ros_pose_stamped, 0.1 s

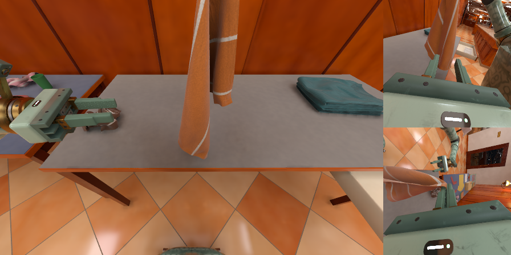R 512 -34 1267, -30 82 -49, -17 46 87, 2. L 428 179 1037, 24 -96 -12, -97 -24 0, 38. Base. Head 0 48. Camera 217 0 1216, 67 0 -74, 0 -100 0
right_pose: {position: {x: 0.5121, y: -0.0339, z: 1.2670}, orientation: {x: 0.153, y: -0.850, z: -0.497, w: 0.086}}
right_gripper: {position: 0.0019}
left_pose: {position: {x: 0.4284, y: 0.1790, z: 1.0375}, orientation: {x: 0.590, y: -0.459, z: 0.524, w: 0.409}}
left_gripper: {position: 0.0383}
base: {forward: 0.0000, left: 0.0000, turn_left: 0.000}
head: {pan: -0.001, tilt: 0.835}

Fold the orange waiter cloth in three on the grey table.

right_pose: {position: {x: 0.5129, y: -0.0338, z: 1.2672}, orientation: {x: 0.148, y: -0.851, z: -0.497, w: 0.083}}
right_gripper: {position: 0.0004}
left_pose: {position: {x: 0.4291, y: 0.1786, z: 1.0372}, orientation: {x: 0.591, y: -0.457, z: 0.524, w: 0.408}}
